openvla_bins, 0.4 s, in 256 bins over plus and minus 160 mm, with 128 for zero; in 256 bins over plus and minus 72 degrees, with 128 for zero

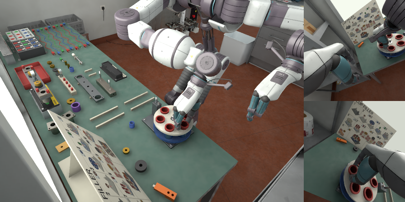R 128 90 820, -3 75 66, -78 40 -49, 22, tips 21 28 153, 23 85 155, 8 56 79. L 361 39 701, -3 75 66, 72 -44 53, 28, tips 21 -24 153, 22 -92 155, 9 -54 92. Base. Camera 710, 3 -74 -67

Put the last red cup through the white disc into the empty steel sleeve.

126 108 112 128 130 130 64 128 125 128 127 133 128 128 128 134 128 128 128 128 128 128 61 128 128 128 128 128 128 128 128 128 128 128 128
